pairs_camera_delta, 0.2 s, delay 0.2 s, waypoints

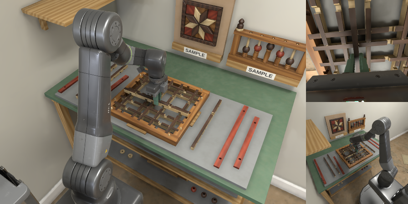R 20 -4 1114, 3 73 68, 52 -59 61, 11. Base. Camera 1661, -1 -72 -69

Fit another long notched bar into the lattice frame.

position x=+0 y=+5 z=+7 rotation rx=+0.0 ry=-0.1 rz=-0.4 grip=-11 | base forward=+0 left=+0 turn_left=+0.0
